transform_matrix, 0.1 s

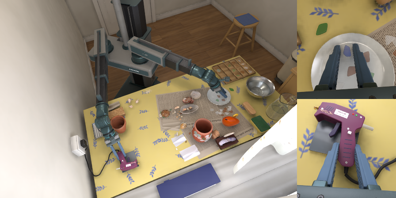R 767 391 27, 38 52 -77, 80 -59 0, 29. L 113 842 20, -23 56 -80, 93 37 0, 24. Camera 928 760 1031, -48 -32 -82, -42 90 -11
right matrix: 0.455 0.804 0.382 0.767 0.616 -0.594 0.518 0.391 0.644 0.000 -0.765 0.027; gripper: 0.029
left matrix: -0.296 0.928 -0.225 0.113 0.739 0.372 0.562 0.842 0.605 0.000 -0.796 0.020; gripper: 0.024

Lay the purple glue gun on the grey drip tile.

right matrix: 0.457 0.803 0.383 0.767 0.614 -0.596 0.518 0.390 0.644 -0.001 -0.765 0.027; gripper: 0.044
left matrix: -0.296 0.928 -0.225 0.114 0.739 0.371 0.562 0.841 0.605 0.000 -0.796 0.020; gripper: 0.011
